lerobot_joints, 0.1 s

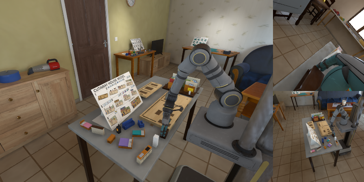R joints -26 35 -19 132 79 49 -160, 312 138 23, 0 0 -100, -14 99 0, 69, tips 13 -1 105, 19 80 107, 5 82 105. Torso joints 577. Base. Camera 89 784 637, 51 -73 -46, -81 -58 2
{"j1.pos": -26.4, "j2.pos": 34.9, "j3.pos": -19.3, "j4.pos": 132.4, "j5.pos": 79.2, "j6.pos": 49.3, "j7.pos": -160.0, "grip.pos": 86, "thumb_x.pos": 12.8, "thumb_y.pos": -0.9, "thumb_z.pos": 105.2, "index_x.pos": 19.3, "index_y.pos": 80.0, "index_z.pos": 107.0, "middle_x.pos": 5.4, "middle_y.pos": 82.4, "middle_z.pos": 105.3, "t1.pos": 576.6, "forward.pos": 0.0, "left.pos": 0.0, "turn_left.pos": 0.0}

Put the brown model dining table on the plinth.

{"j1.pos": -26.1, "j2.pos": 35.7, "j3.pos": -19.0, "j4.pos": 132.1, "j5.pos": 80.0, "j6.pos": 49.2, "j7.pos": -160.9, "grip.pos": 89, "thumb_x.pos": 12.8, "thumb_y.pos": -1.9, "thumb_z.pos": 105.2, "index_x.pos": 20.3, "index_y.pos": 85.4, "index_z.pos": 104.9, "middle_x.pos": 5.4, "middle_y.pos": 81.4, "middle_z.pos": 105.3, "t1.pos": 576.6, "forward.pos": 0.0, "left.pos": 0.1, "turn_left.pos": 0.0}
